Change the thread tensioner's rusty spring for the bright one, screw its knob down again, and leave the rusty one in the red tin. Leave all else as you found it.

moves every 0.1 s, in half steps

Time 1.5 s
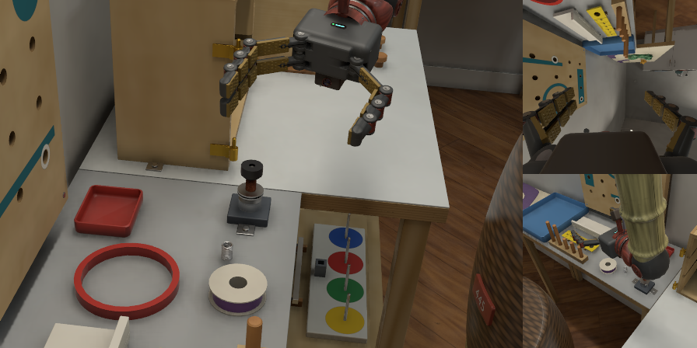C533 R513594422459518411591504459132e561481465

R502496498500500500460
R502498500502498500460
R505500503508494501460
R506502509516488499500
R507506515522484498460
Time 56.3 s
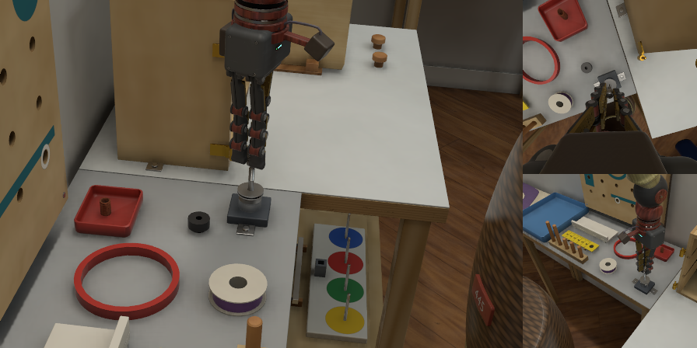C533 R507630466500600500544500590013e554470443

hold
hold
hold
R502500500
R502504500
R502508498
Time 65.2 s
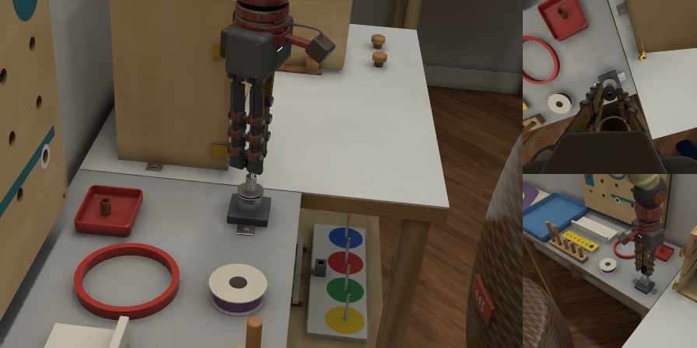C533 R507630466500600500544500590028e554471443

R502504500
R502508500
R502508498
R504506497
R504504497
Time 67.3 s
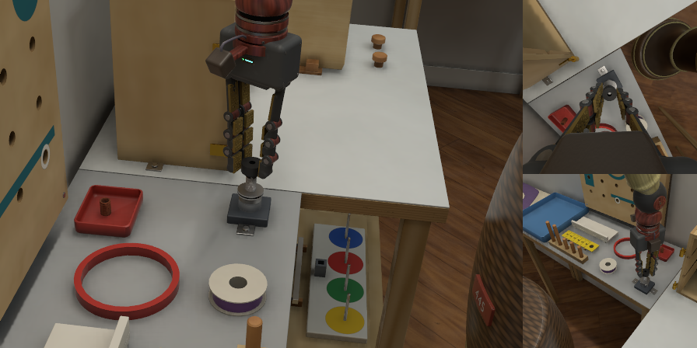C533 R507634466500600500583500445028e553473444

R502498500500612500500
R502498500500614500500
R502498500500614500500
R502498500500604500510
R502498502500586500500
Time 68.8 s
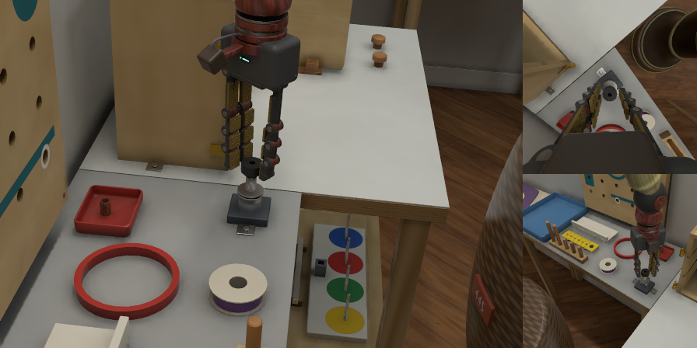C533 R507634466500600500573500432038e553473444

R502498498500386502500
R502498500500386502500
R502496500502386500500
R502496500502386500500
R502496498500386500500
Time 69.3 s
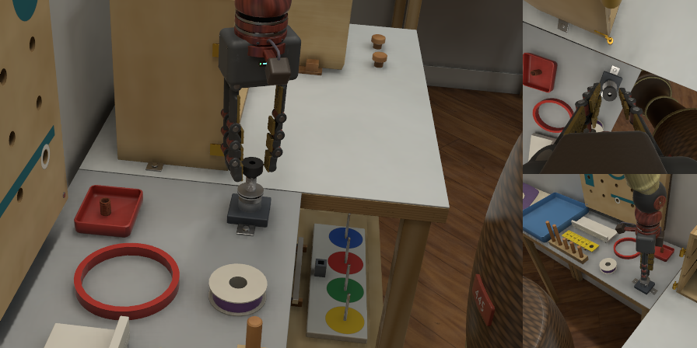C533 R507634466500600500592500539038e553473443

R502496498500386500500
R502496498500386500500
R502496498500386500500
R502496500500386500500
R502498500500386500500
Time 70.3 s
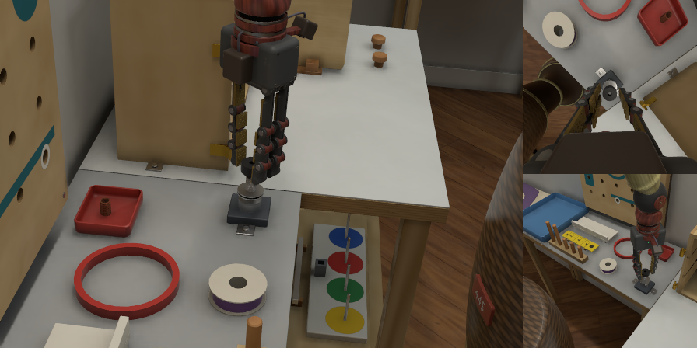C533 R507634466500600500422500562038e553473443

R502496498500384500500
R502496500500386502500
R502496500500386502500
R504498497500386500500
R502496498502386500500
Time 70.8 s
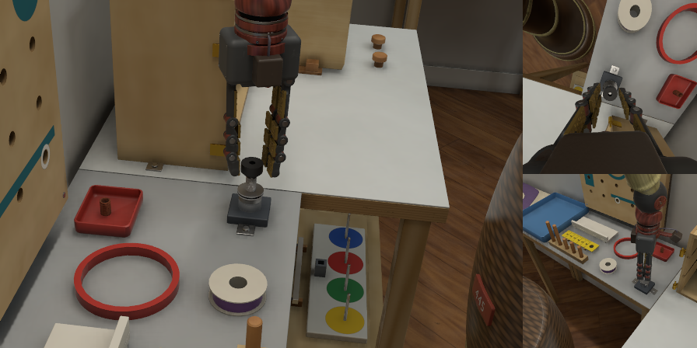C533 R507634466500600500404500473038e553474443

R502496498500396500485
R502496498500414502500
R502498500500442502500
R502496500500472500500
hold
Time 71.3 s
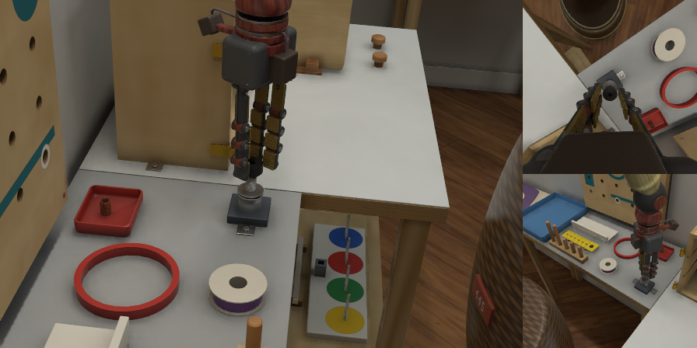C533 R507634466500600500440500420032e553473443

hold
hold
hold
R504498497500500500493
R504498497500500500504
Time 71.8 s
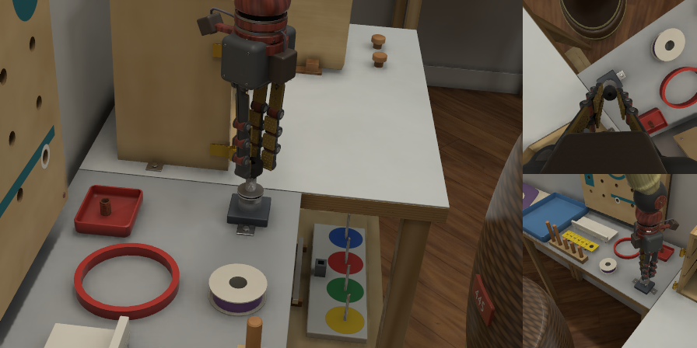C533 R507634466500600500440500420027e553473443

hold
hold
R504498497500528500500
R504498497500560500500
R502498498500586500500
R502498498500604500500
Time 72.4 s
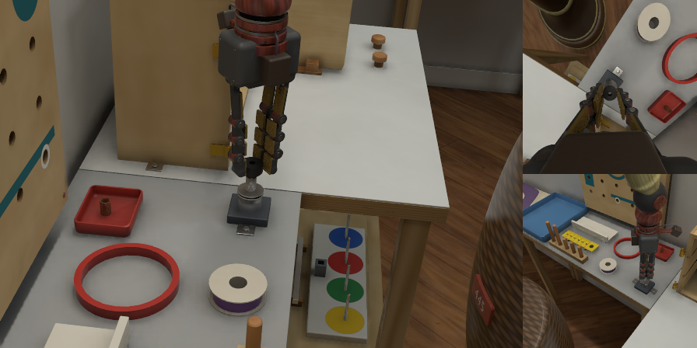C533 R507634466500600500410500456027e554473443

R502498498500612500500
R502498498500614500500
R502498498500616500500
R502498498500616500500
R502498498498614500500
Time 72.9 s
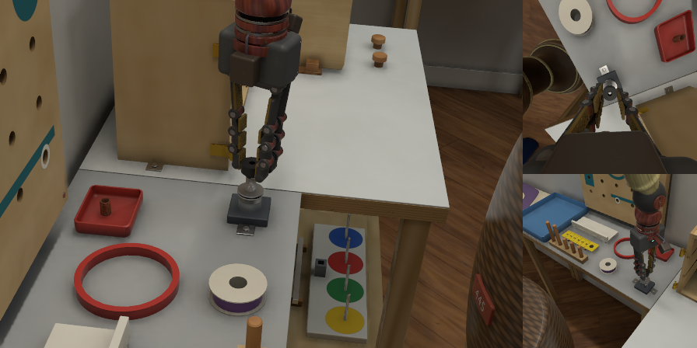C533 R507634466500600500417500555027e554473443

R502498498498614500500
R502498498500616500500
R502498498500616500500
R502498498500614500500
R502498498498614500500
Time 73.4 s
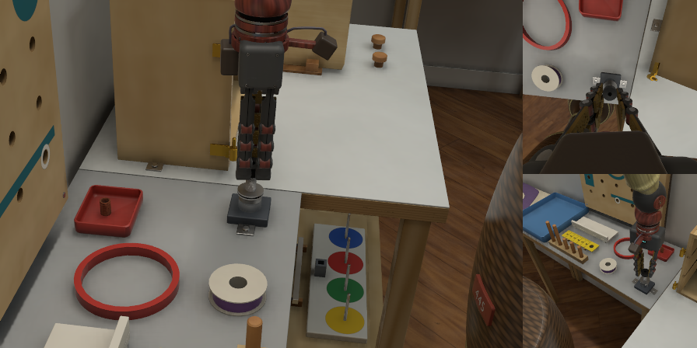C533 R507634466500600500505500600027e553474443

R502498498498614500500
R502498500500616500500
R502498500500616500500
R502498500500614500500
R502498500500614500500
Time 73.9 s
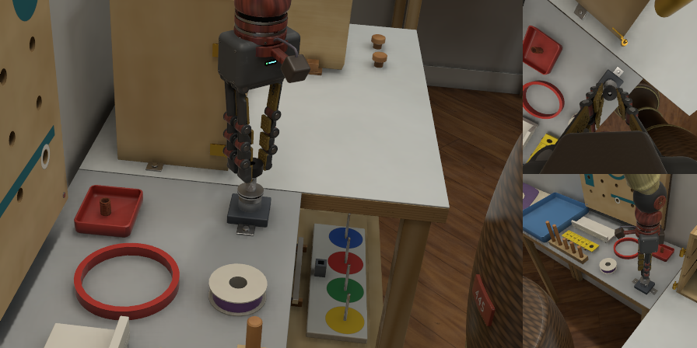C533 R507634466500600500589500546027e553474443

R502498500500614500500
R502498500500616500500
R502498500500616500500
R502498500500614500500
R502498500500614500500
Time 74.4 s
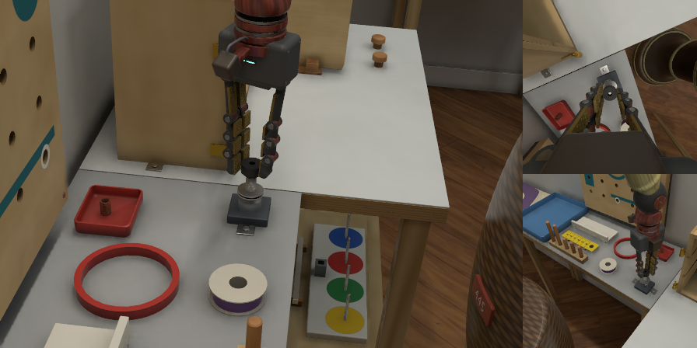C533 R507634466500600500584500446027e553474443

R502498500500614500500
R502498500500614500500
R502498500500614500500
R504498499500612500510
R504498499500598500500
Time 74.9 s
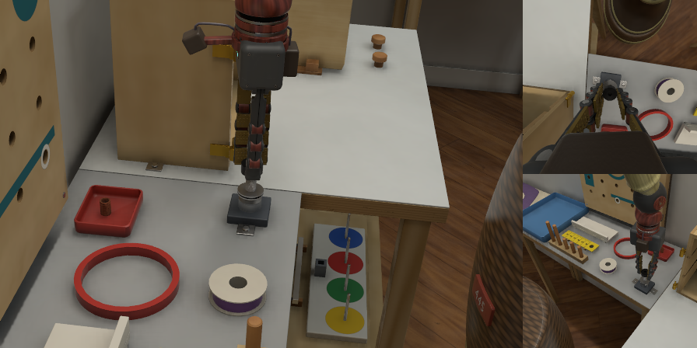C533 R506634466499600500507500400027e554474443

R504498499500576500500
R502498498500540500500
R502496498500506500500
R502496498500472500500
R502496498500442500500
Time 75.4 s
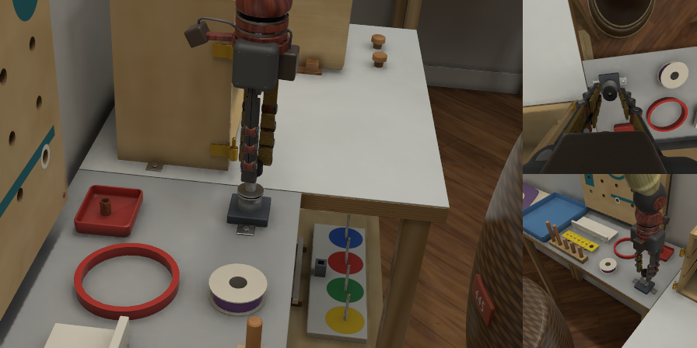C533 R507634466500600500486500401037e554474443

R502496498500414500500
R502496500502396500500
R502498500502388500500
R502498498500386500500
R502496498500386500500
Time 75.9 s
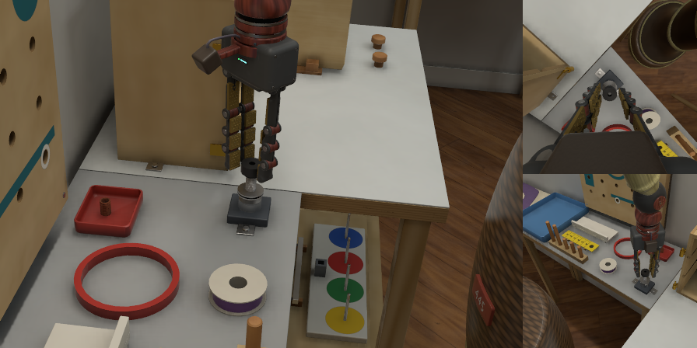C533 R507634466500600500573500432037e553474443

R502496500500386500500
R502496500500386500500
R502498498500386500500
R502496498500386500500
R502496498500386500500
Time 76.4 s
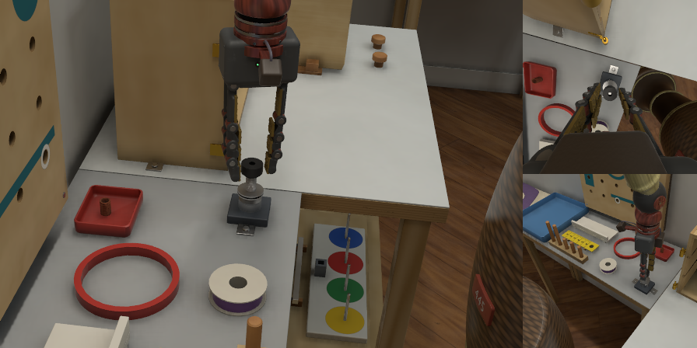C533 R507634466500600500596500529037e553474443

R502496500500386500500
R502498500500386500500
R502498500500386500500
R502498498500386500500
R502496498500386500500
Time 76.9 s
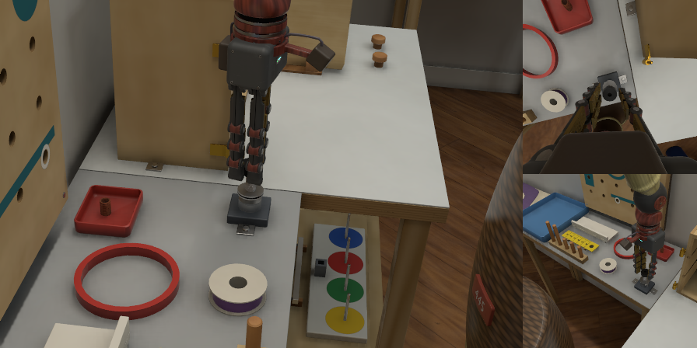C533 R507634466500600500524500597037e553474443

R502496498500386502500
R502496500500386502500
R504496499500386500500
R502496498500384500500
R502498498500384500500
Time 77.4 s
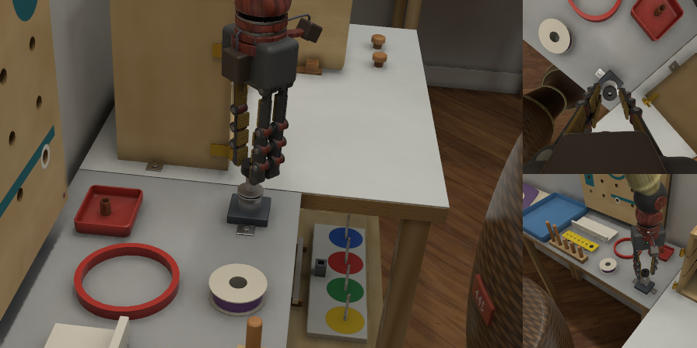C533 R507634466500600499428500570037e554474443

R502498498502386502500
R502496498502386502500
R502496498500386500500
R502496500500386500500
R502496500500386500500
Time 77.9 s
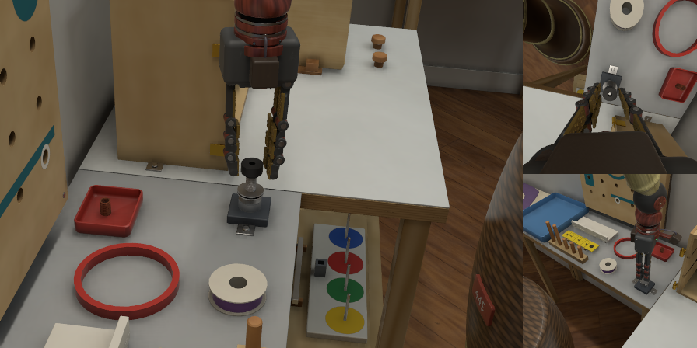C533 R507634466500600500404500474037e554474443

R502496500500388500485
R502496498500404500500
R502496498500426502500
R502496498500458502500
hold
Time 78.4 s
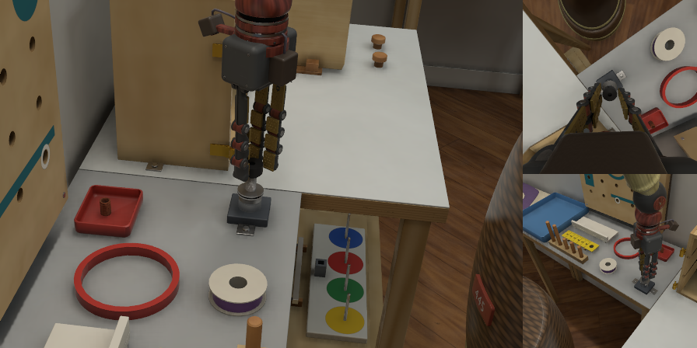C533 R507634466500600500440500420032e554474443

R502498500500498500500
hold
hold
R502498500500500500492
hold
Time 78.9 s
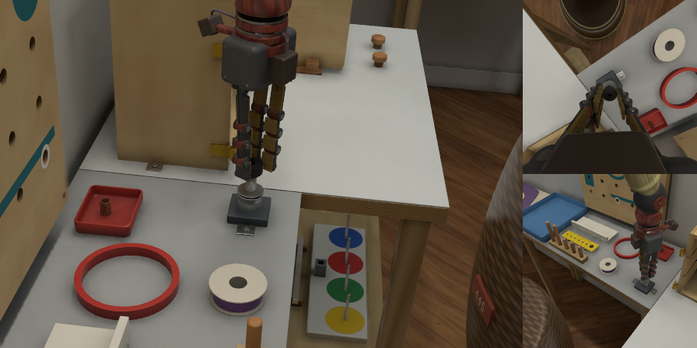C533 R507634466500600499440499420028e554474443

hold
R502498500502528500500
R502498500500560500500
R502498500500588500500
R502498500500604500504
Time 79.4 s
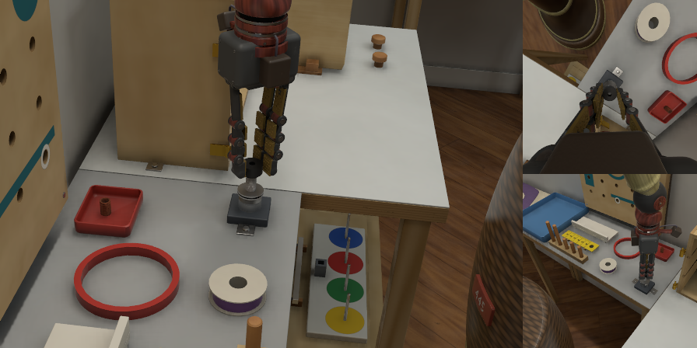C533 R507634466500600500410500456027e554474443

R502498500500612500500
R502498500500614500500
R502498500500614500500
R504498499500616500500
R504498499500616500500
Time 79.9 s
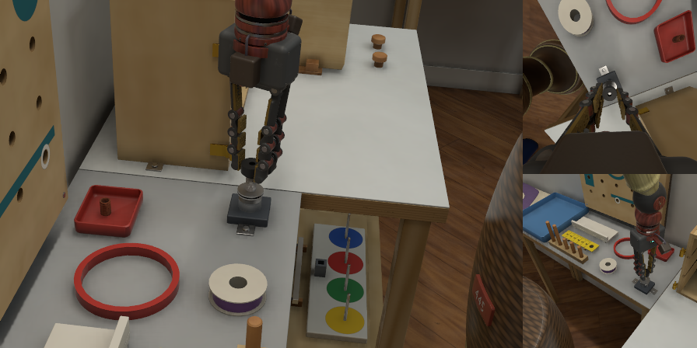C533 R507634466499600500417499556028e554474443

R504498497500614500500
R502498498500614500500
R502498498498616500500
R502498498498616500500
R502498498498616500500
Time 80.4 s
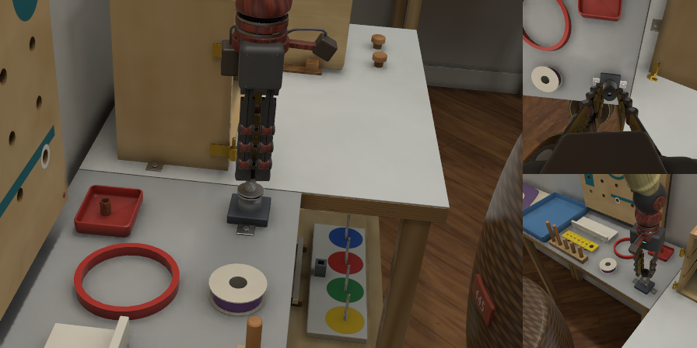C533 R507634466500600500496500600028e554474443

R502498498500614500500
R502498498500614500500
R502498498498616500500
R502498498498616500500
R502498498500614500500
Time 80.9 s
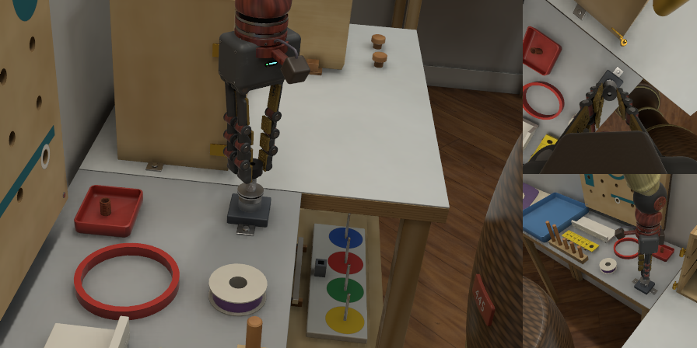C533 R507634466500600500589500545027e554474443

R502498498500614500500
R502498498500616500500
R502498500500616500500
R502498500500614500500
R502498500500614500500
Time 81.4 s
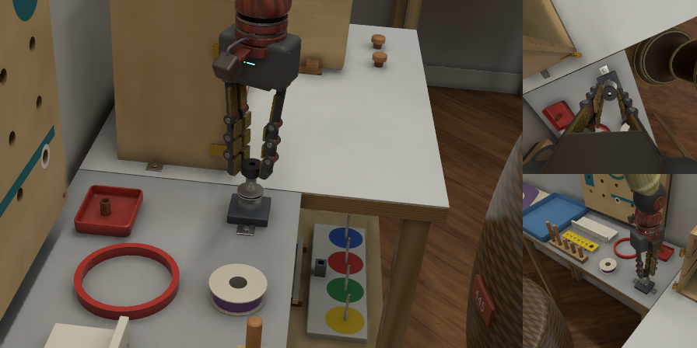C533 R507634466500600500584500446027e554474443

R502498500500616500500
R502498500500616500500
R502498500500614500500
R502498500500612500510
R502498500500596500500
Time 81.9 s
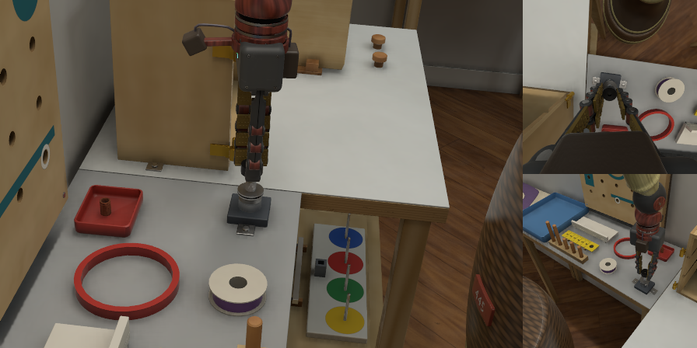C533 R507634466500600500497500400027e554474443

R502498500500574500500
R502498500500542500500
R502496500500508500500
R502496498500472500500
R502496498500442500500
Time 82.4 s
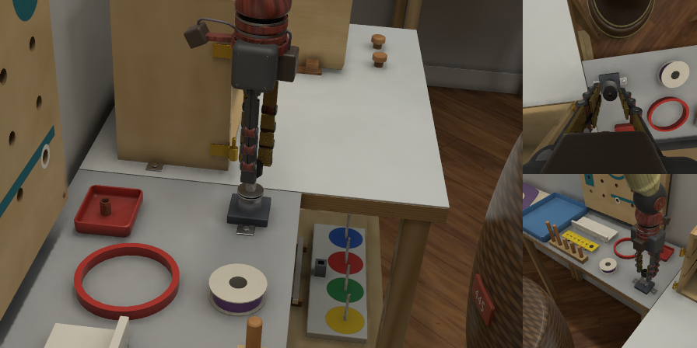C533 R507634466500600500485500401038e554474443

R502496498500414500500
R502496500500396500500
R502496500500388500500
R502496498500386502500
R502496498500386502500
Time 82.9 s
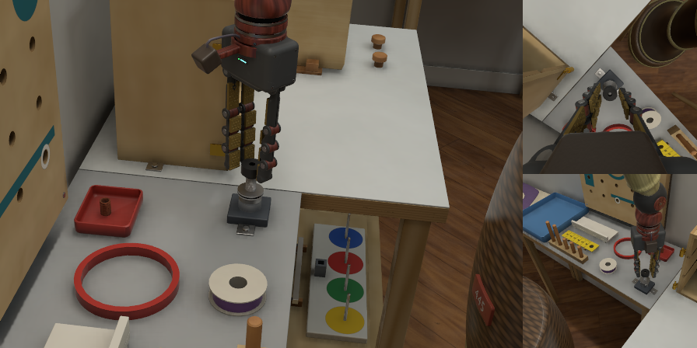C533 R507634466500600500572500431038e554474443

R502498498500386500500
R502498500500386500500
R502496500500386500500
R504496499500386500500
R502496498500384500500
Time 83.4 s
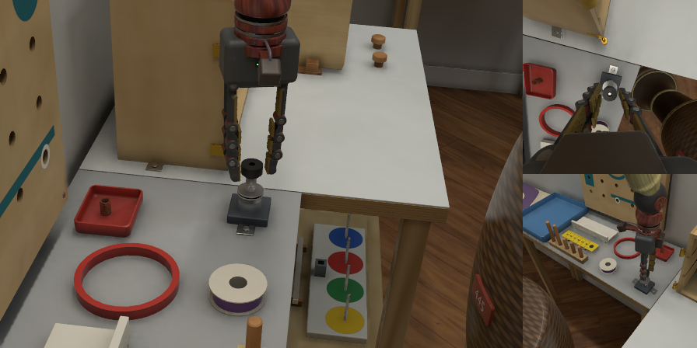C533 R507634466500600500596500527038e554474443

R502498498500384502500
R502496498500386502500
R504496497502386500500
R502496498502386500500
R502498498500386500500
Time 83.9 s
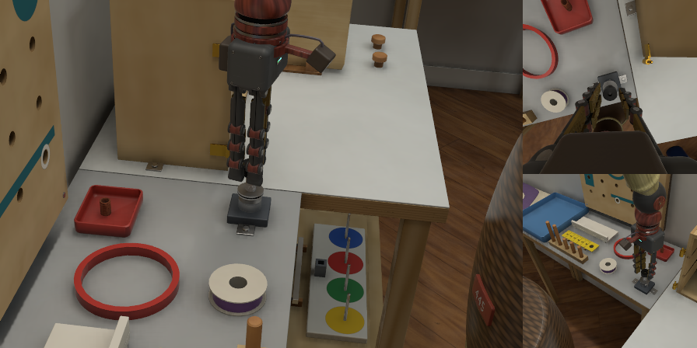C533 R507634466500600500535500594038e554474443

R502498500500386500500
R502496500500386500500
R502496500500386500500
R502496498500386502500
R502498498500386502500
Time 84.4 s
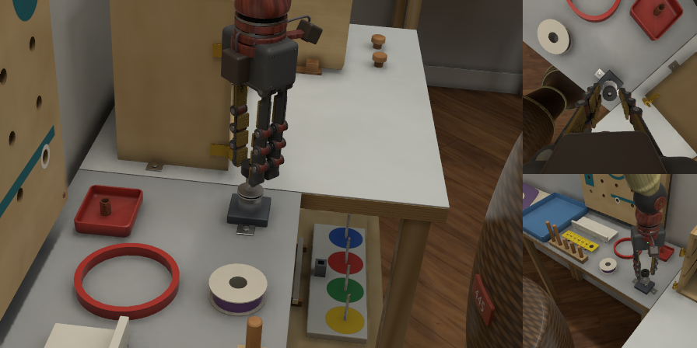C533 R507634466500600500429500571038e554475443

R502496498500386500500
R502496500502386500500
R502496500500386500500
R504498497500386500500
R502498498500386502500
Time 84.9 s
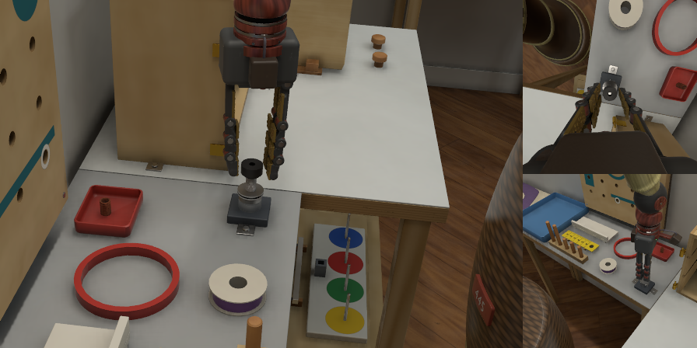C533 R507634466500600500403500475038e554475443

R502496498500388502485
R502496500500404500500
R502496500500426500500
R502498498500458500500
R502496498
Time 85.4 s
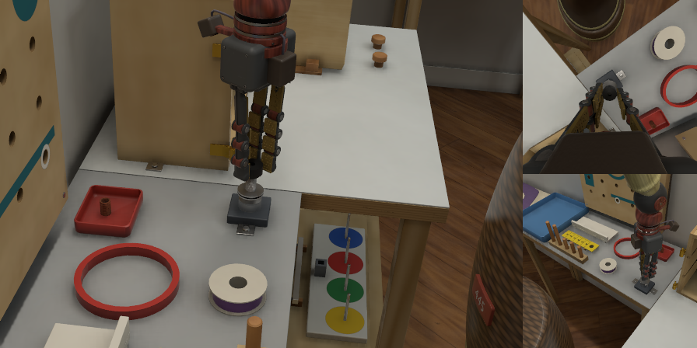C533 R506634466500600500439500421028e554475443

R504496499500498500500
hold
R504496499500500500492
hold
hold
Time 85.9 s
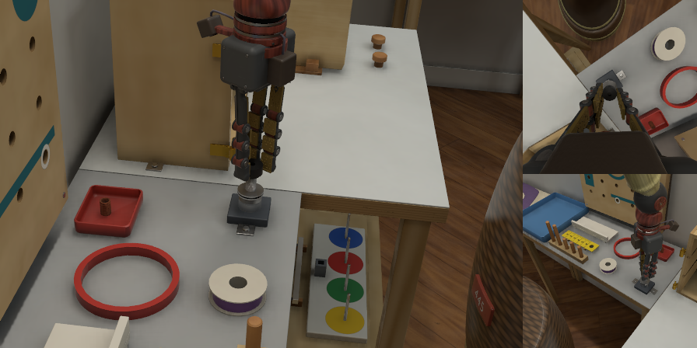C533 R506634466500600500439500421027e554475443

R504496499500528500504
R504496499500560500500
R504496499500588500500
R504496497500606500500
R504496497500614500500
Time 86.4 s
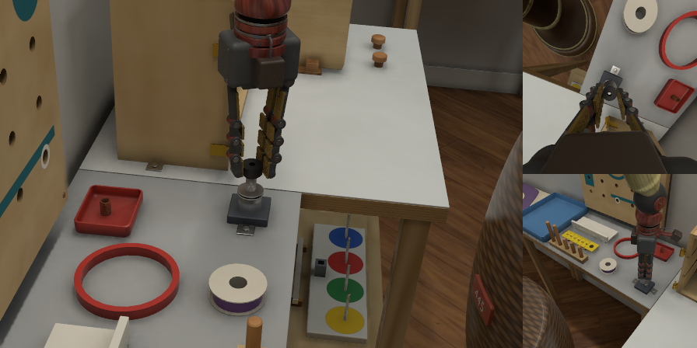C533 R506634466500600500403500476028e554475443

R504496497500616500500
R504496497500616500500
R504496497500616500500
R504496497500616500500
R504496497498616500500
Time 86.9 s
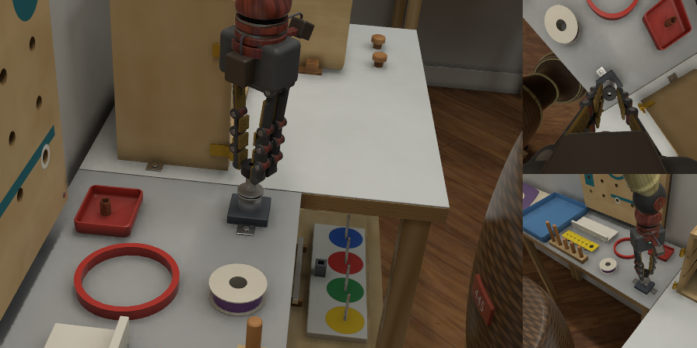C533 R507634466500600500430499572028e554474443

R502496498498616500500
R502496498498614500500
R502496498500614498500
R502496498498616500500
R502496498498616500500
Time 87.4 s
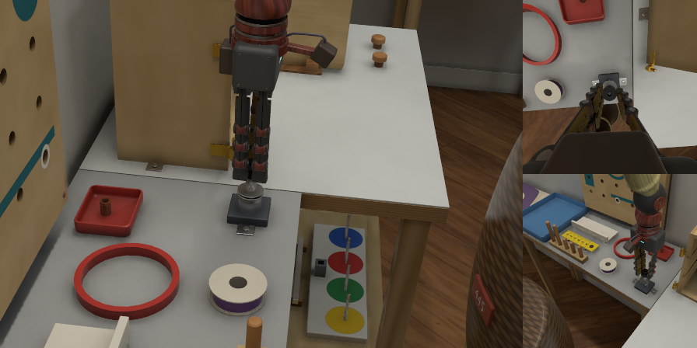C533 R507634466500600500527500596028e554475443

R502496498500614500500
R500496498500614500500
R500496498500614502500
R500496498500616502500
R500496498500616500500
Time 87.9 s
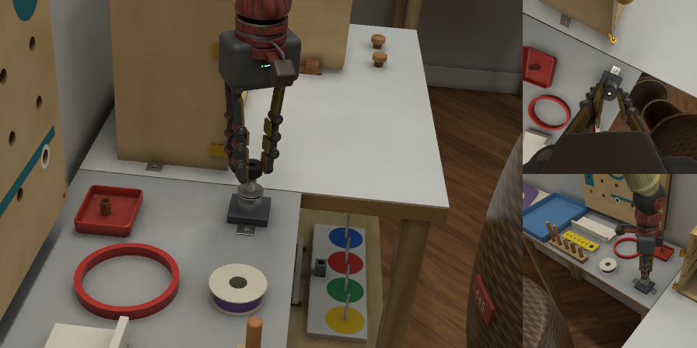C533 R507634466500600500594500535028e554475443

R500496500500614500500
R500496500500614502500
R500496500500614502500
R500496500500616500500
R502496500500616500500
